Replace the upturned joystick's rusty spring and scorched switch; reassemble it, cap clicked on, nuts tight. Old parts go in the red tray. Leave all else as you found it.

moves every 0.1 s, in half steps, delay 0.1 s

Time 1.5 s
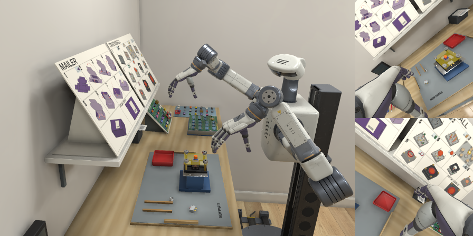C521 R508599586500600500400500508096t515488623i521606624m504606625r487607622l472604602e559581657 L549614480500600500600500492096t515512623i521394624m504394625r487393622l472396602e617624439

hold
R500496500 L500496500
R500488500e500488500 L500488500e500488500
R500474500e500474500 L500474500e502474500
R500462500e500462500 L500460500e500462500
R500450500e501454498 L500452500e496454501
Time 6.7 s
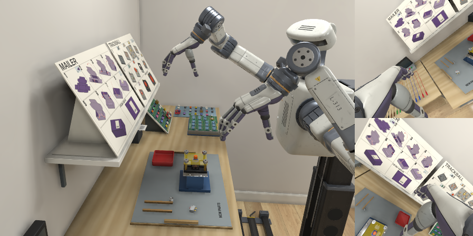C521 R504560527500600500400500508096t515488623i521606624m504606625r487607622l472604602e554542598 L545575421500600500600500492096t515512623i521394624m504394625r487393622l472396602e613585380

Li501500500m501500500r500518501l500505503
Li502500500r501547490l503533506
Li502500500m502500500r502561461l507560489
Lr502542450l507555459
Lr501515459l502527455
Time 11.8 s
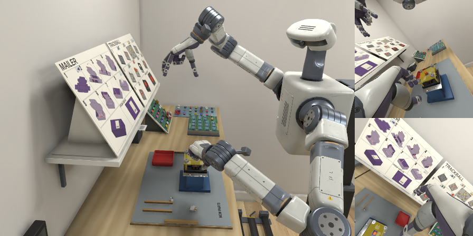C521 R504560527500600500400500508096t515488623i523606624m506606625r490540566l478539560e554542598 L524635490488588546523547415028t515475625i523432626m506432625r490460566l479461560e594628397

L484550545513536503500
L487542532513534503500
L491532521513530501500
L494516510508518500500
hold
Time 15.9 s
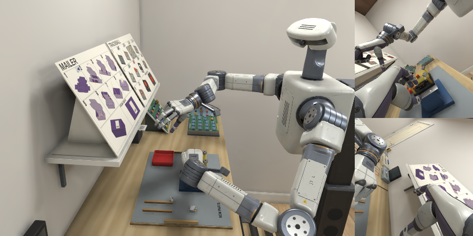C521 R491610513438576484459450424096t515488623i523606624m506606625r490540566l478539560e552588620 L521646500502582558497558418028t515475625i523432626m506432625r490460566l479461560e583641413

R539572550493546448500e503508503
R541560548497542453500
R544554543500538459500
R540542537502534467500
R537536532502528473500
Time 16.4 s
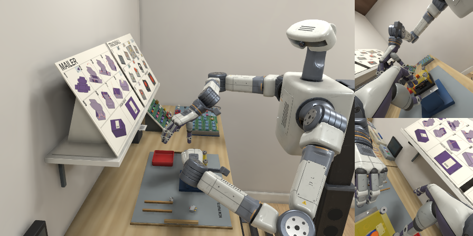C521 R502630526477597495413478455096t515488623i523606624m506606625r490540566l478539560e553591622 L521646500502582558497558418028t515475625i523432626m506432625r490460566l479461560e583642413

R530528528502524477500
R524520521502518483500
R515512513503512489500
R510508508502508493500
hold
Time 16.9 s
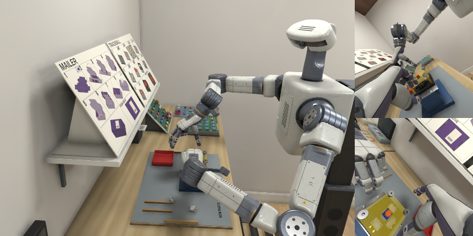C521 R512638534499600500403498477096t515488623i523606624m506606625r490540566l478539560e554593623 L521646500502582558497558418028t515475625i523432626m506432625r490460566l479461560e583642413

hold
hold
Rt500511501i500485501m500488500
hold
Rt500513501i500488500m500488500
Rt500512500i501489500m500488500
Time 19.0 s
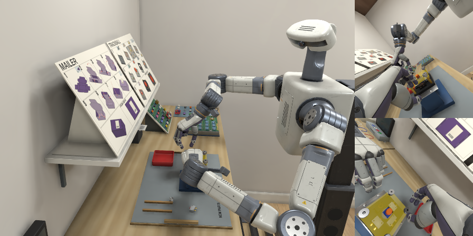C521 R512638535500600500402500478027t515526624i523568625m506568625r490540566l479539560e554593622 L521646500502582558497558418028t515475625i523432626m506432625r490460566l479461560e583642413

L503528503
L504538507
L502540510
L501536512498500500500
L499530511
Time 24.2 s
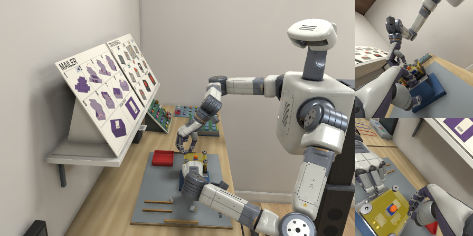C521 R513645534500600500403500476011t515533624i524559625m505560625r490540563l479539557e554596622 L521660503501581559496559419029t515475625i523431625m506431625r490460566l479461560e587647417

R496502501498416500500t501515495i499493498m501492497r500500497l500501498e526482539
R496502501498414499500m501493497r500500497l500500498 Li501501500m500512498
R496500499500414498500t500518494i499492497m500492496l500500498
R496502499500416500500t500521492i498490496m500490495r500501498l500501498
R496502499498416500500t500522492i498490496l500501498
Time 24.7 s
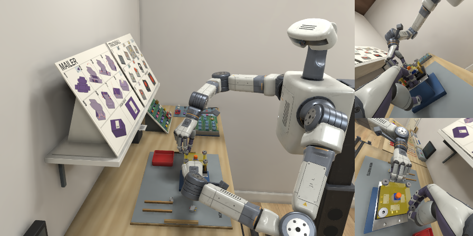C521 R513645535501600501447501415011t517533624i524558625m506559625r490540558l479540553e559592630 L521660503501581559496559419029t515475625i524432625m507431625r490460566l479461560e587647418

R498500499498420500500
R498500499498444500500r499501499l500501499
R497500497500474500500
hold
Rr500502499 Lm499511498
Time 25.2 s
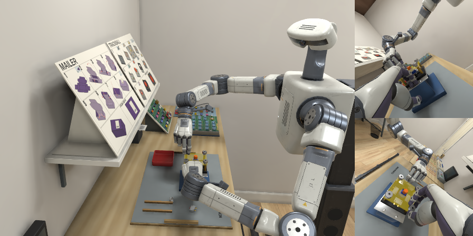C521 R513645535500600499492499400010t517533624i525558625m506559625r490541557l478542551e557595627 L521660503501581559496559419029t515475625i524432625m507431625r490460566l479461560e587647418

hold
R498500499t499514495i498494498m500494497r500501500
R496500501t500502500i500499500m500499500r500499500
R496500501502512500500t500498500i500502500m500502500
R496500501502542500500t500496500i500503500m500503500r500499500
R496502501500568500500t499494500i500506500m500506500r500499502l500499501
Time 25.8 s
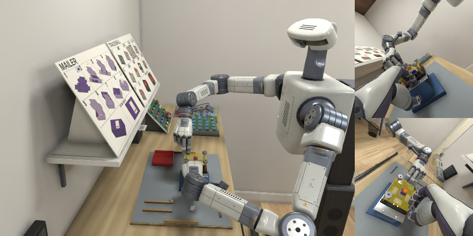C521 R512645535500600500485500401015t517530625i525560625m507561625r490542556l478542551e557595627 L521660503501581559496559419029t515475625i524432625m506431625r490460566l479461560e587647418

R498502500500580500500i499507500m500506500l500500503e512502516
R500502498500582498500t499498500i499504500r500499505l500499504e512548505
R490502509498570499500t499500500e513560501
R472502530500538500500t499501500l501498505e515534509
R475502541r500500502l501498503e517506518 Lm500512498
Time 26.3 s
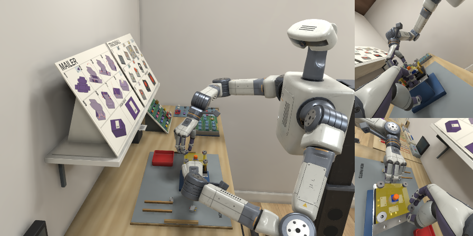C521 R512645536500600499428500430026t515526625i524566625m507567625r490540561l478541555e560600630 L521660503501581559496559419029t515475625i524432625m506431625r490460566l479461560e587647417

R503502530r500500502l501499503
R528502505500500500500r500500502
R533502482r500500502
R537504466r500500502l500500501
R547504457r500500502
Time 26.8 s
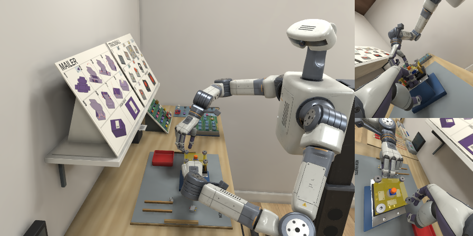C521 R513645540499600500426499433029t515527625i522575627m507567625r490540564l479539559e564601633 L521660503501581559496559419028t515475625i524432625m507432625r490460566l479461560e587647417

R536504460i501487498
R508504459i499490498m501491498
R473504467i500499500m500488498
R453502479m500496499 Lm499512497
R453502493i500503501m500501500
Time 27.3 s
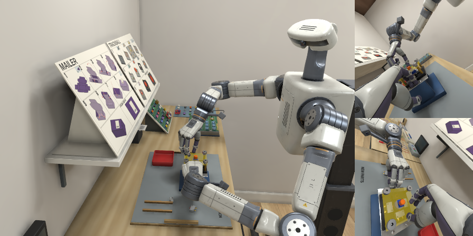C521 R515645530500600500427500432023t515527625i524565625m506565625r490540566l479539560e559603627 L521660503501581559496559419029t515475625i524432625m506431625r490460566l479461560e587647417

R462502513m500502500
R465502525
R460502529t494503499e504490509
R464504536t489505499e508488515
R485502547t488511498 Li499500500m501512497
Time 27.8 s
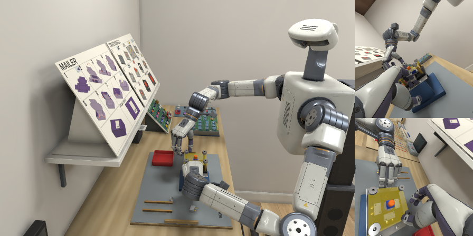C521 R508645534500600500427500432036t523516626i524567626m506567625r490540566l479539560e558602626 L522660503501581559496559419029t515475625i524432625m505431625r490460566l479461560e587647417

R517504543t494510498
R536502528t500502499
R539500507t501499500
R533502484t502498501
R535504467
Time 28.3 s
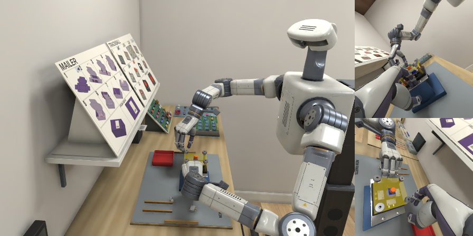C521 R513645541499600500426499432026t514527624i523570626m506567625r490540566l479539560e564601633 L521660503501581559496559419029t515475625i523432625m507432625r490460566l479461560e587647417

R547504457i501494498 Li501499500
R537502460i501487498 Lm499512499
R508504457i500489498
R473504465i500498500m500488497 Li500501500
R453504479i500502500m500496499
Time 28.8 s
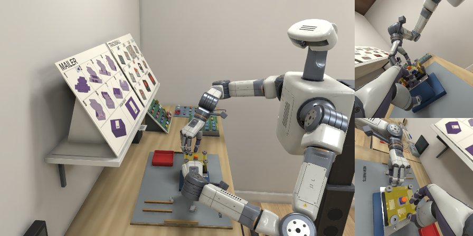C521 R518645531500600500427500432025t515526625i524564625m506568625r490540566l479539560e560603629 L521660503501581559496559419029t515475625i524431625m506431626r490460566l479461560e587647417

R453502495m500499500 Lm499513497
R462500513m500501501
R465500525e504490509
R458502529t494504499m500501500e505488511
R464502536t489506499
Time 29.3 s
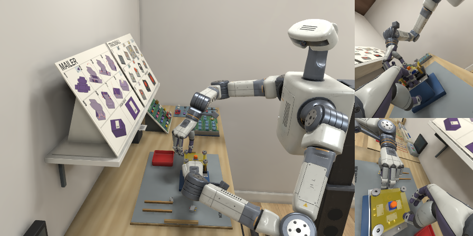C521 R510645531500600500427500431029t524522625i524566625m506566626r490540566l479539560e558602625 L522660503501581559496559419029t515475625i524432626m505431626r490460566l479461560e587647417

R486502545t488513498
R518504541t495509498
R536502530t500501499 Lm500512497
R539500507t502498500
R533502484
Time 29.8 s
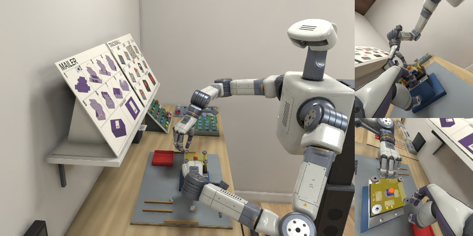C521 R512645541499600500427499432024t513528624i524568625m506567625r490540566l479539560e563601633 L521660503501581559496559419029t515475625i524432626m506432625r490460566l479461560e587647417

R535504465
R547504455i501494500
R537504460i501487499
R508506459i500490498m501491498 Lm499512498
R471504466i500499499m501488497
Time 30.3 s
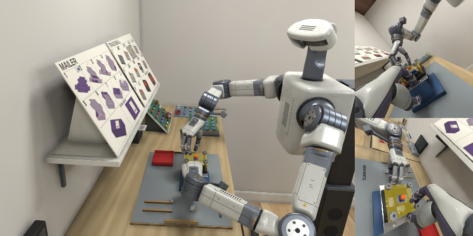C521 R519645533499600500427500432027t515527624i524565625m506572626r490540566l479539560e562603630 L521660503501581559496559419029t515475625i524432626m507431625r490460566l479461560e587647417

R451502477i500502500m500496499
R453502493i500503501m500501500 Lm500513498
R464502513e499490502
R467500525
R458502529t495504500
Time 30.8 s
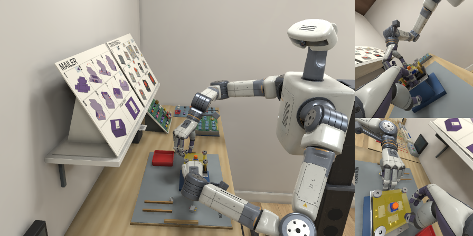C521 R511645531500600500427500431028t522524625i524567625m506567625r490540566l479539560e557602625 L521660503501581559496559419029t515475625i524432626m507431626r490460566l479461560e587647417

R469502526t489505500
R507502521t488510499 Lm499514496
R534502506t489516498
R529502499t495509498
R508502498t499503499 Lm499512497
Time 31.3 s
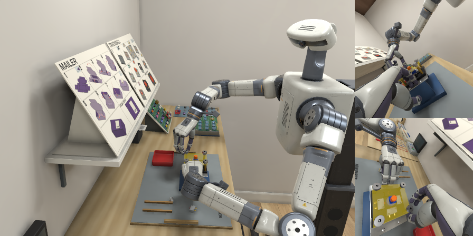C521 R511645535500600500427500432025t513527624i524567626m506567625r490540566l479539560e560602629 L521660503501581559496559419028t515475625i524432626m506432625r490460566l479461560e587647417

Rt503497500
Rt505496501
Rt503497501
hold
R490502509
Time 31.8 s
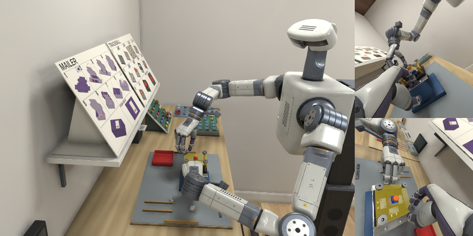C521 R513645535500600500427500432025t515527624i524567626m506567625r490540566l479539560e560602629 L522660503501581559496559419029t515475625i524432626m506432625r490460566l479461560e587647417

R474502529
R477500539 Lm500512498
R505500528
R528502505
R533504484
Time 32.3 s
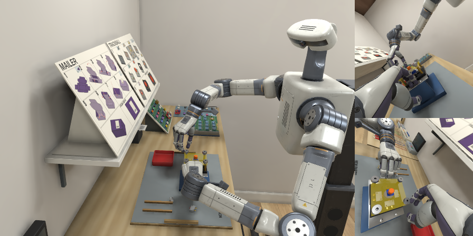C521 R512644541500600500427500432026t515527625i524568626m506567625r490540566l479539560e563601633 L521660503501581559496559419029t515475625i524432626m506431625r490460566l479461560e587647417

R535504467500500498500 Lm500512498
R547504457i501493499
R534504463i501487498e485502481
R506506459i500490498m501491498e473496467
R471502466i500499500m500488498e471496464
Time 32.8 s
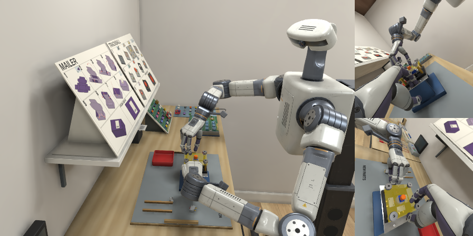C521 R519645533500600500427500432027t515527625i524565625m506572626r490540566l479539560e562603630 L521660503501581559496559419029t515475625i524432626m507431626r490460566l479461560e587647417

R453502477i500502501m500496500 Lm499513497
R453502495m501500500
R464502513i500502500m500502500
R467502525 Lm500513497
R460502529 Lm500514497
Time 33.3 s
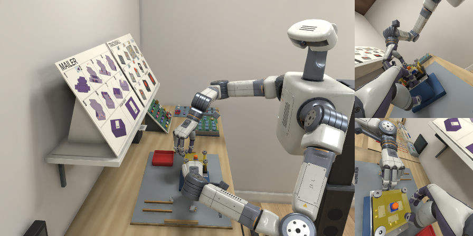C521 R511645531500600500427500432027t522524625i524566626m506567625r490540566l479539560e557602625 L521660503501581559496559419029t515475625i524432626m506431626r490460566l479461560e587647417

R464502536t489504499
R485502549t485509498
R513502546t488515497 Lm500514496
R534504531t499503499
R539502507t502499501
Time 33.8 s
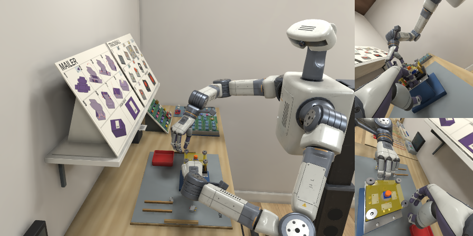C521 R509645540500600500427500432023t512529623i524567625m506567625r490540566l479539560e562601631 L521660503501581559496559419029t515475625i524432626m507432625r490460566l479461560e587647417

R533502482
R535504465
R547504457i501493499
R536504462t501500500i500487498e485500481 Lm499512498
R506506459m501491498
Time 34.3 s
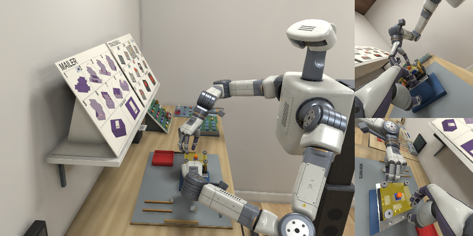C521 R518644535499600500426499432031t514527625i524568626m505578627r490540566l479539560e563603632 L521660503501581559496559419029t515475625i524432626m507431625r490460566l479461560e587647417

R469502466i500499500m501488497 Lm499514497
R453502477i500502500m500496499
R455502495m501500500
R462502513m500502501
R465500525 Lm499514497
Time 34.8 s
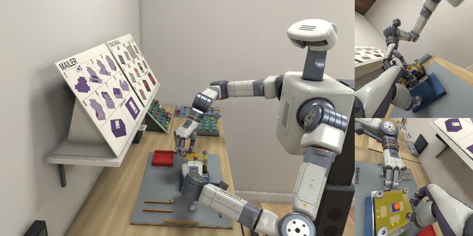C521 R512645530500600500427500432026t518525625i524566625m507566625r490540566l479539560e557602625 L521660503501581559496559419029t515475625i524432626m507431625r490460566l479461560e587647417

R460502529t494502499
R464502536t489503499
R485502549t487507499
R510502547t486514498 Lm500514496
R534504531t497505499
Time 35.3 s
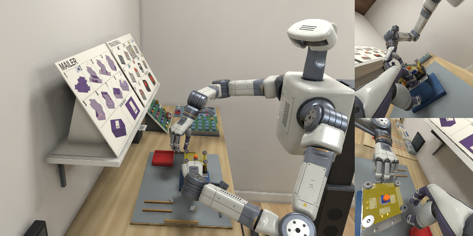C521 R507645538500600500427500432026t515525624i524566625m506567626r490540566l479539560e560602629 L521660503501581559496559419029t515475625i524432626m506431625r490460566l479461560e587647417

R539502507t501500500 Lm499514497
R533502484
R535504465i501498500e489498488
R547504455i501495500
R528502470i501488499
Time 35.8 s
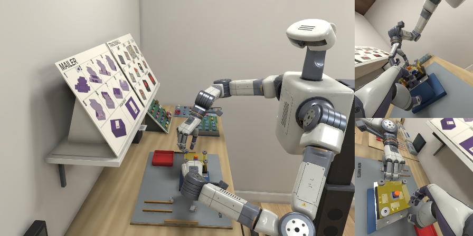C521 R516644537499600500426499433031t515527624i524575626m506571627r490540566l479539560e563602632 L521660503502581559496559419029t515475625i524432626m506432625r490460566l479461560e587647417

R485504487i500493499m501490497 Lm499514497
R451504502i500499500m500489497 Lm500514496
R460504504m499491497 Lm500514496
Ri500502500
Rm500501501
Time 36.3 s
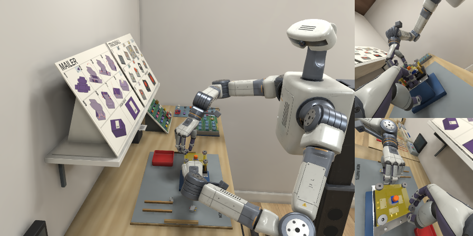C521 R513645535500600500427500432023t515527624i524566626m506564624r490540566l479539560e560602629 L521660503501581559496559419028t515475625i524432626m506432625r490460566l479461560e587647417

Rm500503501 Lm500513497
Rm500503501
hold
hold
R496504499
hold
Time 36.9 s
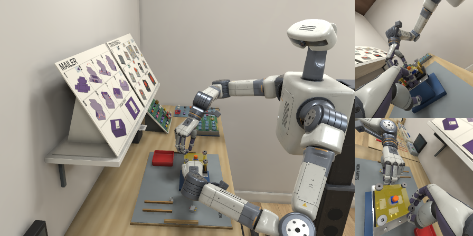C521 R513645535500600500427500432025t515527624i524567625m506567625r490540566l479539560e560602629 L521660503501581559496559419029t515475625i524432626m507432625r490460566l479461560e587647417

hold
R498502499
hold
Rt500505500i500495500m500496500
Rm500495500
Rt500505500i500495500m500495500
Rt500499500i500495500m500495500 Lm499513497
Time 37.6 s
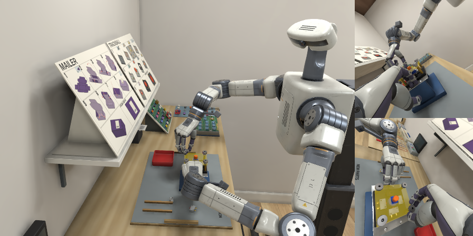C521 R513645535500600500427500432018t515530625i524562625m506563625r490540566l479539560e560602629 L521660503501581559496559419029t515475625i524432626m507432625r490460566l479461560e587647417

Ri500495500m500495500
Ri500494500m500498500
R496502499t501504499i499498499m500499499
Rt501509498i499497498m500497498r500500498l500500498
Rt501510498r500500497l501500497
R498500500r500500497
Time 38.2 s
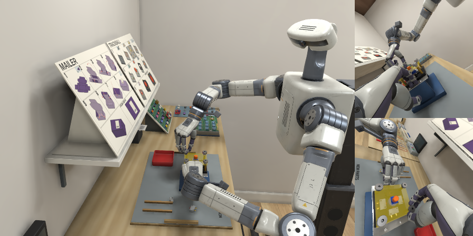C521 R513645535500600500427500432014t515530624i524558625m506559625r490540565l479539559e560602629 L521660503501581559496559419029t515475625i524432626m506432625r490460566l479461560e587647417

R498498499t501508498i499496499r500500497l501501497
R496496499m500496498r500500497
R496494499r500500497l500500498
Rt501509498i499495498r500500497l500500498
Rt501510497i499494498m499495498l500500498
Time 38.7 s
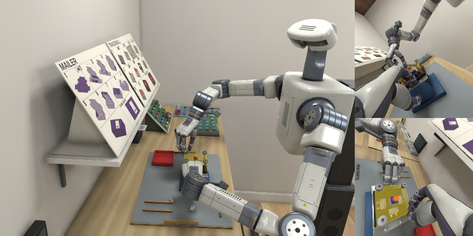C521 R513644535500600500427500432013t515531624i524559625m506560625r490540560l479540555e560602629 L521660503501581559496559419029t515475625i524432626m506432625r490460566l479461560e587647417

Rt501511497r500501498l500501498
Rr500501498l500501498
hold
R498498499r499501499l500501499 Lm500512497
R498486500
R485476498500496500500
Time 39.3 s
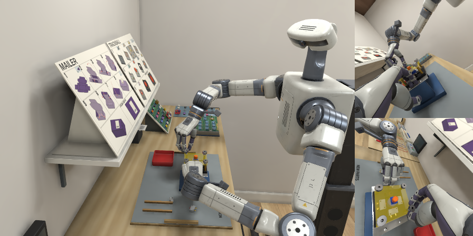C521 R513643535500600500427500432012t515532624i524559625m505559625r490541557l478541552e560601629 L521660503501581559496559419029t515475625i524432626m506432625r490460566l479461560e587647417

R462474495500486500500t500510497r500502499
R442494492500478498500
R434534490500474498500
R440570490500474500500
R455592495500474500500
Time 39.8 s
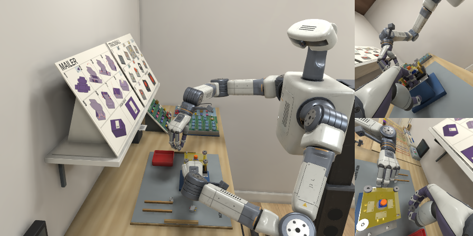C521 R503641533501600500437500422012t514532624i524559625m505559625r490543556l478542551e557600625 L521660503501581559496559419029t515475625i524432626m506431625r490460566l479461560e587647417

R470596497500476500500e499538480
R483594498500476502500
R487584499500476502500 Lm499513498
R494576499500474500500
R494560499500478500500
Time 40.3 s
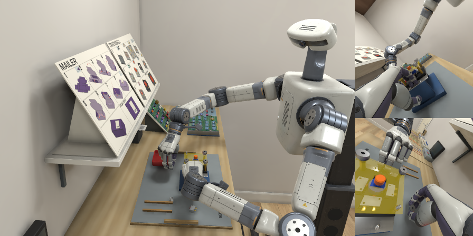C521 R496663532500600500454500411012t514532624i524559625m505559625r490543556l478542551e556610618 L521660503501581559496559419029t515475625i524432626m507431625r490460566l479461560e587647417

R496544499
R498528500
R498514500 Lm500513497
hold
hold
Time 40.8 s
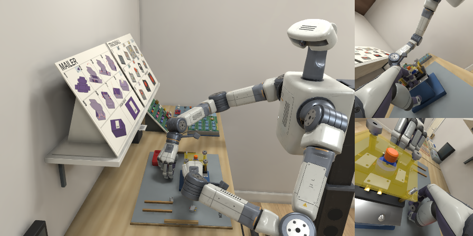C521 R496675532500600500465500406012t514532624i524559625m505559625r490543556l478542551e556616615 L521660503501581559496559419029t515475625i524432626m506431626r490460566l479461560e587647417

R498502500
hold
hold
hold
R498502500 Lm499513497
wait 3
Rt501506499i499497499m500498499
Rt500501500i500499500m500499500
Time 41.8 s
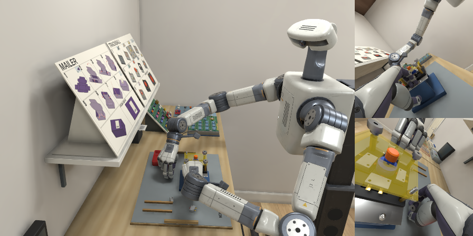C521 R496675532500600500465500406012t514532624i524559625m505559625r490543556l478542551e556616615 L521660503501581559496559419029t515475625i524432626m506431625r490460566l479461560e587647417

Rt500498500i500502500m500502500
R496498499t500497500i500504500m500504500
R498482499t500494500i500509500m500508500r500499502l500499501
R498460499500498500500t501495500m500507500r500497503
R498436500500492500500t501498500r500497504l501498505e492466510
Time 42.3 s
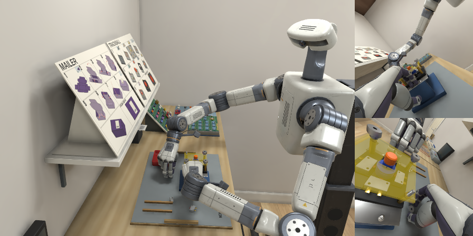C521 R496672532500600500465500406024t514526624i524566625m505566625r490542557l478541552e556615615 L521660503501581559496559419029t515475625i524432626m506431625r490460566l479461560e587647417

R500420502500486500500m501502500r500499506l501499504e488458509
R506408501500482500500e490456511
R514402499500480498500r500499503l500500502e492458510
R525404500500482498500r500500502e495456514
R538410503500482498500r500500502l500500502
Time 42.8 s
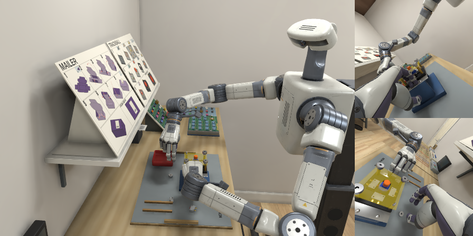C521 R499649532500600500478500402028t515525624i524569626m506569625r490540564l478539557e554605618 L521660503501581559496559419029t515475625i524432626m506431625r490460566l479461560e587647417

R557424505500482498500
R573440503500482500500r500500501l500500502
R585468504500482500500r500500501
R590494505501482498500
R581518503501482498500e524508531
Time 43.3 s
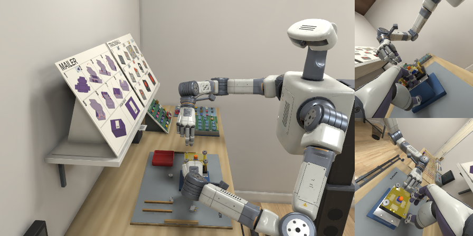C521 R518633533499600500494500400028t515525624i524569626m506569625r490540566l478539559e557598626 L521660503501581559496559419029t515475625i524432626m506431625r490460566l479461560e587647418

R568530502500482498500e520510522
R548534501500482498500
R529532501500484498500
R512522499500490498500
hold
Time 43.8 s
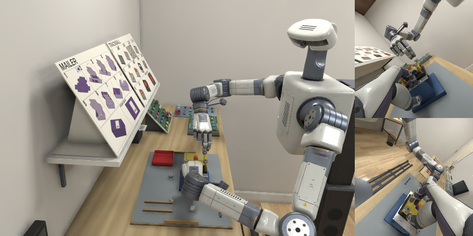C521 R532640534500600500510500400028t515525624i524569626m506569625r490540566l478539559e561601631 L521660503501581559496559419029t515475625i524432626m506431625r490460566l479461560e587647418

hold
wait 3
R494502499
hold
hold
hold
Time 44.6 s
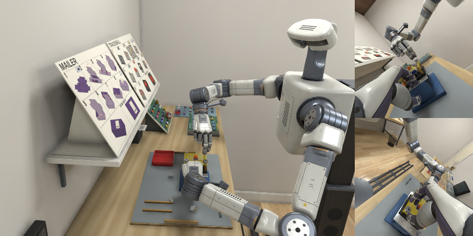C521 R532640534500600500510500401028t515525624i524569626m506569625r490540566l478539559e561602630 L521660503501581559496559419029t515475625i524432626m506431625r490460566l479461560e587647418

R496512501 Lm500513497
R498522500
R498526500
R496520499
R496516499
R498512499
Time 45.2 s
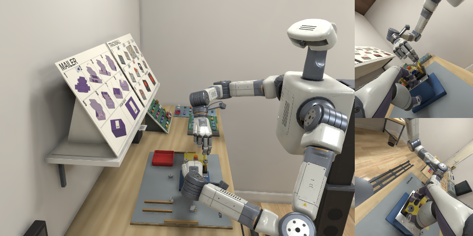C521 R532644534500600500510500401028t515525624i524569626m506569625r490540566l478539559e562604631 L521660503501581559496559419029t515475625i524432626m507431625r490460566l479461560e587647418

hold
hold
hold
Rt500505500i499494500m500496500
hold
Rt500505500i500494500m500496500
